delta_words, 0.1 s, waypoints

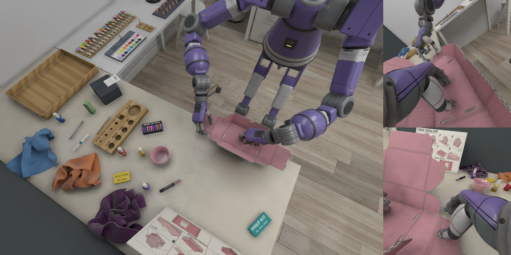R 63 893 489, 38 90 -23, -51 0 -86, 49, tips 15 15 124, 23 79 125, 6 79 125, -10 40 66. L 264 903 413, 0 100 0, 90 0 -44, 43, tips 15 -19 124, 24 -76 125, 6 -79 125, -10 -41 64. Base. Camera 1700, -2 88 48, 100 2 0

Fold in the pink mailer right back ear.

R right 11 near 26 tipaway 0 open 1t500499500i500500500m500501500r500500500 L right 2 down 8 tipright 1 open 6t500505501i500497500m500500501r500500499 B500501500
